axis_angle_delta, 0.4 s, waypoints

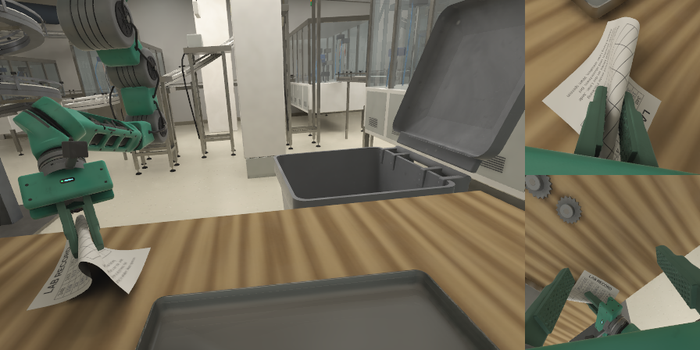R 472 68 1139, -1 3 -100, -54 -84 -2, 104. L 386 304 935, 63 39 -67, 52 -85 0, 16. Camera 744 531 1157, -94 6 -33, 9 99 -6

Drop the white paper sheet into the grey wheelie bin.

right position: 0.0 0.0 0.0
left position: -1.6 1.7 8.8; rotation: 0.28 0.77 0.57 0.6; gripper: 0.7
